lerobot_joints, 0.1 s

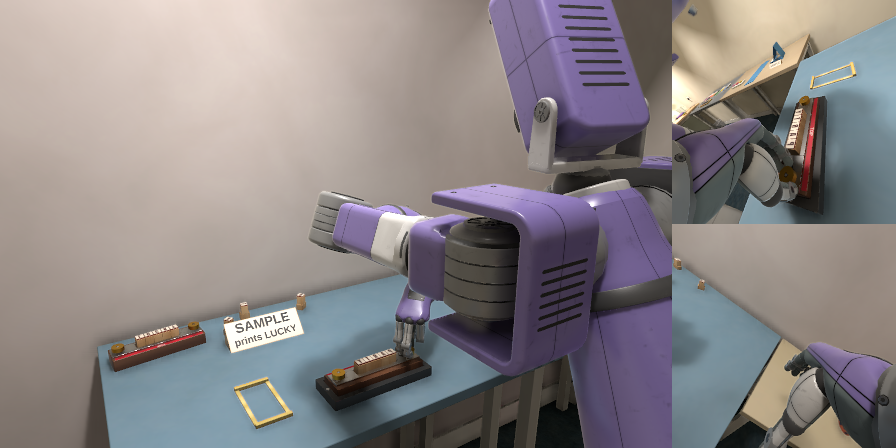R joints 25 81 11 126 -114 71 -144, 450 -351 185, 0 0 -100, 100 0 0, 96, tips 15 -12 123, 21 106 124, 4 106 125, -13 107 122. L joints 117 7 -110 87 106 -102 -154, 405 35 53, 0 0 -100, 60 -80 0, 21, tips 15 -27 124, 24 -63 125, 6 -64 125, -10 -43 56. Torso joints 406. Base. Camera -280 579 561, 84 -47 -27, -49 -87 -1
{"right_j1.pos": 24.7, "right_j2.pos": 80.7, "right_j3.pos": 11.5, "right_j4.pos": 126.0, "right_j5.pos": -114.1, "right_j6.pos": 71.1, "right_j7.pos": -144.2, "right_grip.pos": 100, "right_thumb_x.pos": 15.0, "right_thumb_y.pos": -12.0, "right_thumb_z.pos": 123.1, "right_index_x.pos": 21.1, "right_index_y.pos": 105.7, "right_index_z.pos": 124.2, "right_middle_x.pos": 4.0, "right_middle_y.pos": 106.3, "right_middle_z.pos": 125.3, "right_ring_x.pos": -12.5, "right_ring_y.pos": 106.7, "right_ring_z.pos": 121.6, "left_j1.pos": 116.6, "left_j2.pos": 7.1, "left_j3.pos": -110.4, "left_j4.pos": 87.3, "left_j5.pos": 106.1, "left_j6.pos": -102.5, "left_j7.pos": -153.8, "left_grip.pos": 22, "left_thumb_x.pos": 15.3, "left_thumb_y.pos": -26.9, "left_thumb_z.pos": 124.2, "left_index_x.pos": 24.0, "left_index_y.pos": -63.0, "left_index_z.pos": 125.4, "left_middle_x.pos": 6.3, "left_middle_y.pos": -63.6, "left_middle_z.pos": 125.0, "left_ring_x.pos": -10.3, "left_ring_y.pos": -42.8, "left_ring_z.pos": 55.7, "t1.pos": 405.9, "forward.pos": 0.0, "left.pos": 0.0, "turn_left.pos": 0.0}

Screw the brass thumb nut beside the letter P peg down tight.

{"right_j1.pos": 24.7, "right_j2.pos": 80.7, "right_j3.pos": 11.5, "right_j4.pos": 126.0, "right_j5.pos": -114.1, "right_j6.pos": 71.1, "right_j7.pos": -144.2, "right_grip.pos": 100, "right_thumb_x.pos": 14.9, "right_thumb_y.pos": -12.0, "right_thumb_z.pos": 123.1, "right_index_x.pos": 21.1, "right_index_y.pos": 105.6, "right_index_z.pos": 124.3, "right_middle_x.pos": 3.9, "right_middle_y.pos": 106.3, "right_middle_z.pos": 125.3, "right_ring_x.pos": -12.6, "right_ring_y.pos": 106.7, "right_ring_z.pos": 121.6, "left_j1.pos": 116.7, "left_j2.pos": 7.2, "left_j3.pos": -110.4, "left_j4.pos": 87.4, "left_j5.pos": 106.1, "left_j6.pos": -102.4, "left_j7.pos": -153.5, "left_grip.pos": 27, "left_thumb_x.pos": 15.3, "left_thumb_y.pos": -23.9, "left_thumb_z.pos": 124.2, "left_index_x.pos": 24.0, "left_index_y.pos": -67.0, "left_index_z.pos": 125.4, "left_middle_x.pos": 6.3, "left_middle_y.pos": -67.2, "left_middle_z.pos": 125.0, "left_ring_x.pos": -10.3, "left_ring_y.pos": -42.0, "left_ring_z.pos": 56.0, "t1.pos": 405.9, "forward.pos": 0.0, "left.pos": 0.0, "turn_left.pos": 0.0}
